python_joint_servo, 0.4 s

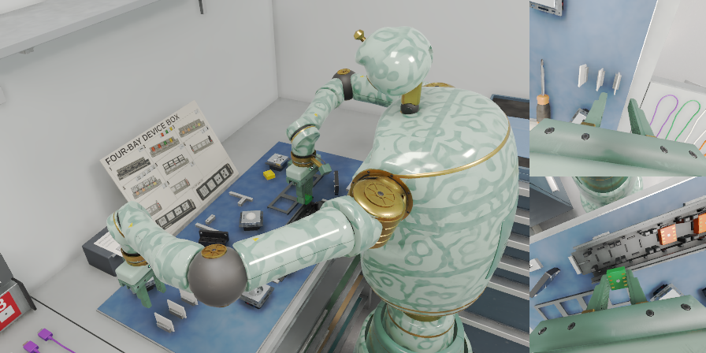R joints 95 25 -95 120 -130 104 -111, 376 -62 98, 0 -1 -100, 12 99 -1, 29. L joints 117 67 -118 90 125 -93 48, 501 445 128, 0 -1 -100, 1 100 -1, 38. Torso joints 281. Base. Camera -121 884 904, 46 -69 -56, -86 -51 -8
right.servo_j([1.652, 0.444, -1.660, 2.100, -2.276, 1.822, -1.932])
right.gripper.move(0.029)
left.servo_j([2.050, 1.167, -2.058, 1.567, 2.186, -1.630, 0.839])
left.gripper.move(0.038)
torso.move(0.281)
base.move(0.000, 0.000, 0.000)

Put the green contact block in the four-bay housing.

right.servo_j([1.632, 0.285, -1.670, 2.080, -2.301, 1.821, -1.889])
right.gripper.move(0.000)
left.servo_j([2.047, 1.166, -2.059, 1.567, 2.185, -1.627, 0.838])
